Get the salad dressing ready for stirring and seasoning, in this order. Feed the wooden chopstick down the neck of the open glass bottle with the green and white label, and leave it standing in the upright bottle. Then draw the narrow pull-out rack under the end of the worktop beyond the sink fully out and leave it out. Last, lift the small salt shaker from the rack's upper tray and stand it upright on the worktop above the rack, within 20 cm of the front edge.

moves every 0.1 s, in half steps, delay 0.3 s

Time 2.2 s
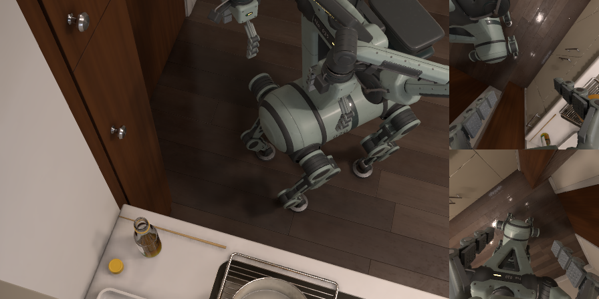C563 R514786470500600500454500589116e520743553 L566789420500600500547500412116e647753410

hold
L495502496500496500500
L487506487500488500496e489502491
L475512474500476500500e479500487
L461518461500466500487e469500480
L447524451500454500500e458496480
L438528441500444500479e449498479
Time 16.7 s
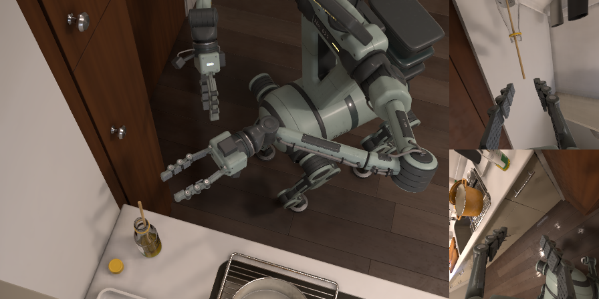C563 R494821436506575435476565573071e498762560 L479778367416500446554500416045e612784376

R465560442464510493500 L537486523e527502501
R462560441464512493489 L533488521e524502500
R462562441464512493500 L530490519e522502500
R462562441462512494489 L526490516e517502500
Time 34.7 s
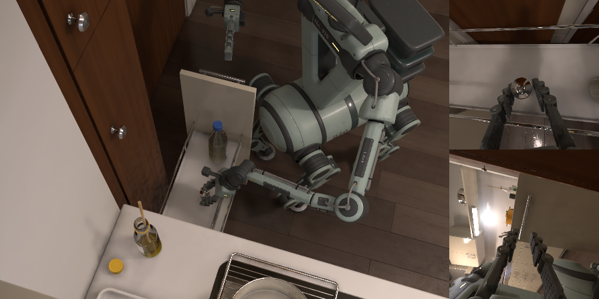C563 R509867521491503400501600503027e545807636 L489934420450587502504500600038e593859382

L500476500
L500456500
L500440500
L501422497500498500500
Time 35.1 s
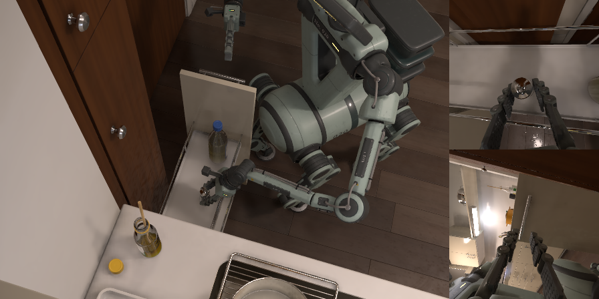C563 R509867521491503400501600503027e545807636 L489933420450587502504500600038e593858381

L500412493500496500500
L497406485500492500500
L499404477500488500500
L500400468500484500500
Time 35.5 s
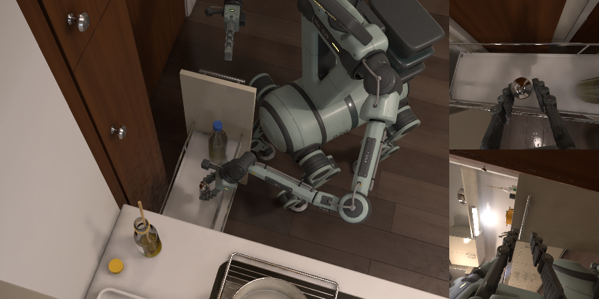C563 R509867521491503400501600503027e545807636 L489918420450586501503500600038e593853379

L500398461500480500500
L499396460500478500500
L499396460500476500500
L499396460500476500500e490450492
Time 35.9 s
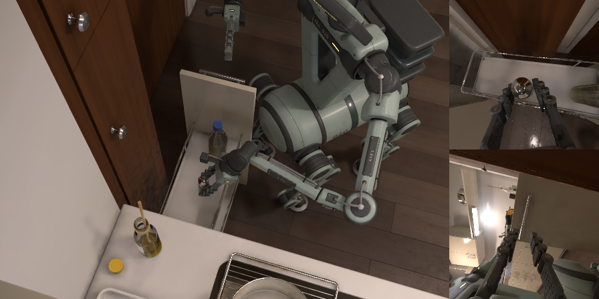C563 R509867521491503400501600503027e545807636 L489894413450586495491500600038e594842374

L501396458500478500500
L501396458500478500500
L501398458499478498500
L498400455499478498500
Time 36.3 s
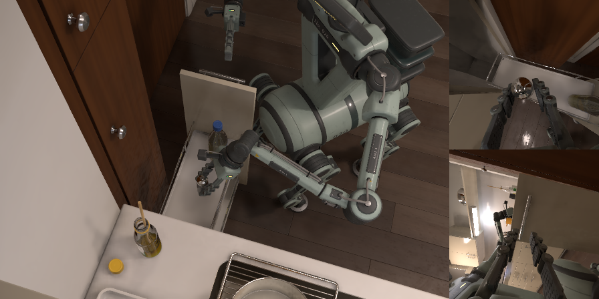C563 R509867521491503400501600503027e545807636 L489873405451586488476500597038e593835373

L500402450500476500500
L503410440500476500500
L501418434498478501500
L497434427498478501500
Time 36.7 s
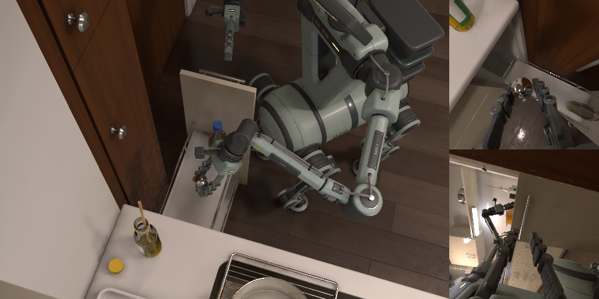C563 R509867521491503400501600503027e545807636 L490848394455587479457500590038e590823373

L492450421498478501500
L487470417500480500500
L484486416498482501500
L477498416498486501500
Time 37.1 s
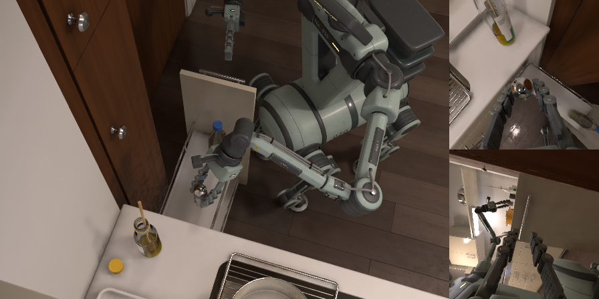C563 R509867521491503400501600503027e545807636 L490834380459587472444500583038e588817373

L475506418498490501500
L477514426498494501500
L481520440497496502500
L486526459
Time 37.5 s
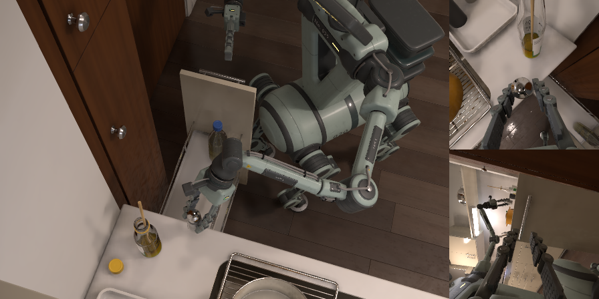C563 R509867521491503400501600503027e545807636 L485832361463587468434500576038e585815374

L492528474
L495526489
L499522498500500500500e503504498
L501514502e506502498
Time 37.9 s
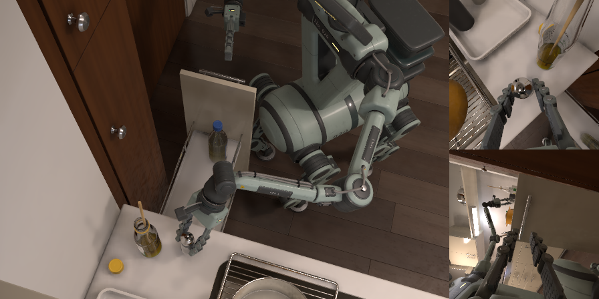C563 R509867521491503400501600503027e545807636 L482836350463587466432500574038e583816375

L500506500e502500499
R500500500 L500502500
hold
hold
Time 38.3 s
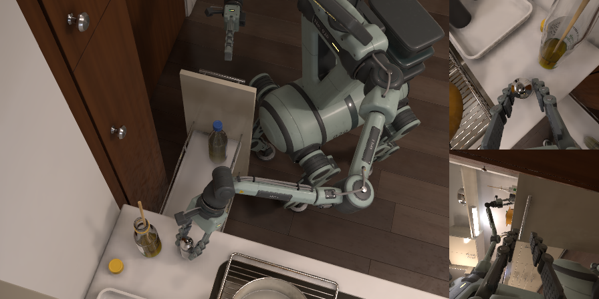C563 R509867521491503400501600503027e545807636 L482840349463587466432500574038e583817375

hold
L500502500500500500524
hold
hold
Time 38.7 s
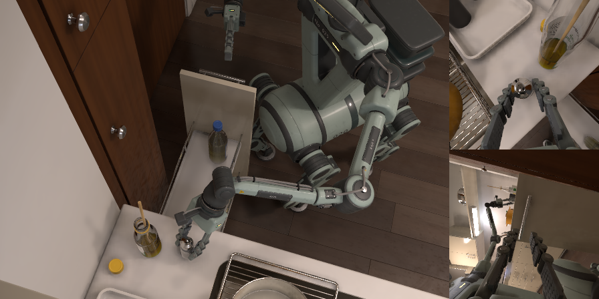C563 R509867521491503400501600503027e544807636 L482840349463587466432500574038e584817375

hold
L500498500
hold
hold
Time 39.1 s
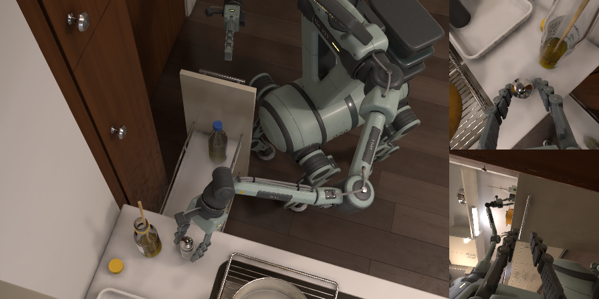C563 R509867521491503400501600503027e545807636 L482841349463587466432500574058e584817375

L505494504
L511486509
L517476518
L524468525
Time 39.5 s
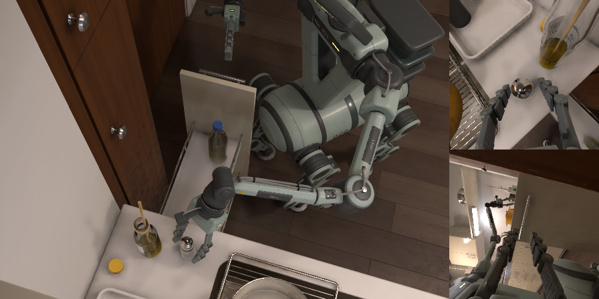C563 R509867521491503400501600503027e545807636 L482840349463587466432500574062e584817375

L532462536
L540460548
L542460561
L544464569
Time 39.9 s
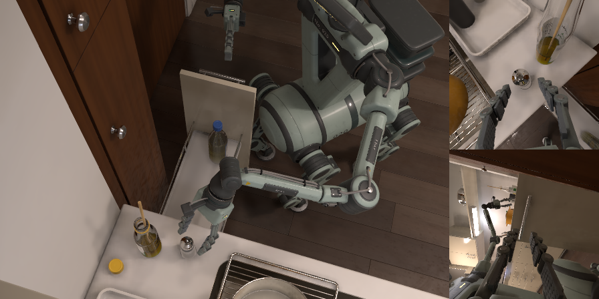C563 R509867521491503400501600503027e545807636 L486834354463586466432500574062e586816374

L541472567
L534478557
L524484542
L514492527
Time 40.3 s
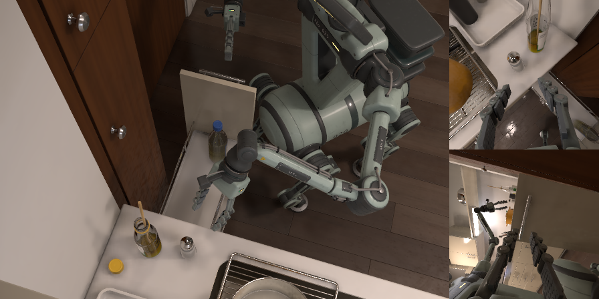C563 R509867521491503400501600503027e545807636 L496826367462586465433500574062e591814372

L506498513
hold
hold
hold
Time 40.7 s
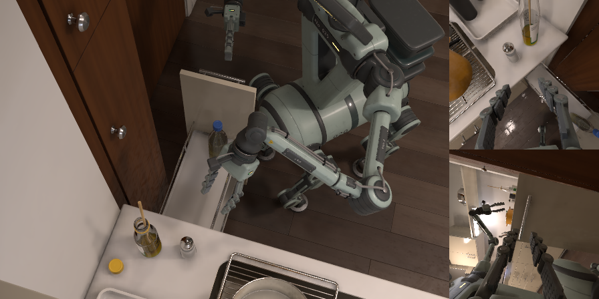C563 R509867521491503400501600503027e545807636 L500823376463586466432500574062e593813372

hold
hold
hold
hold
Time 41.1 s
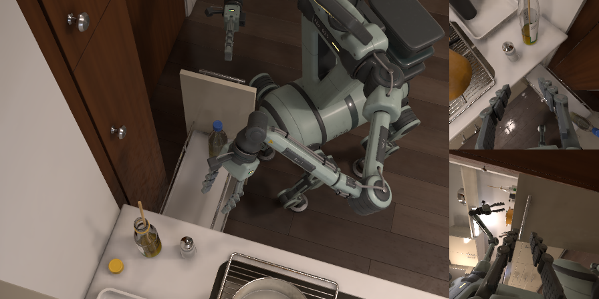C563 R509867521491503400501600503027e545807636 L500823376463586466432500574062e593812372

hold
hold
hold
hold
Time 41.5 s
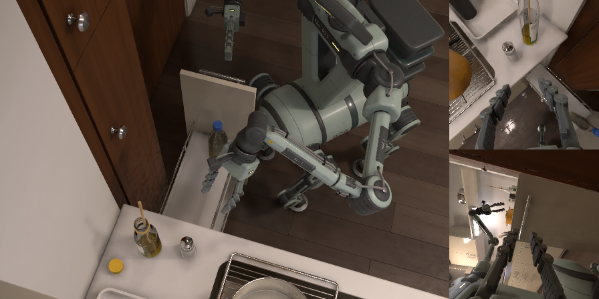C563 R509867521491503400501600503027e545807636 L500823376463586466432500574062e593812372

hold
hold
hold
hold
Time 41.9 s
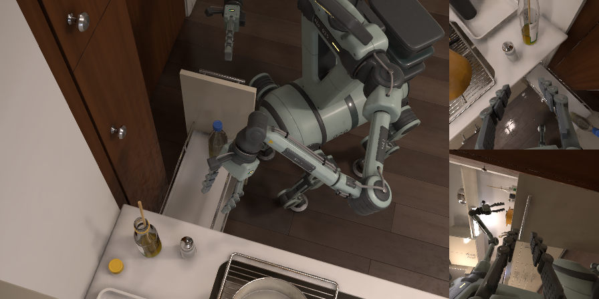C563 R509867521491503400501600503027e545807636 L500823376463586466432500574062e593812372

hold
hold
hold
hold
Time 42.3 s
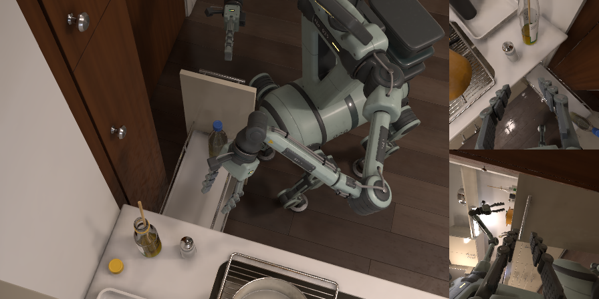C563 R509867521491503400501600503027e545807636 L500823376463586466432500574062e593812372

done
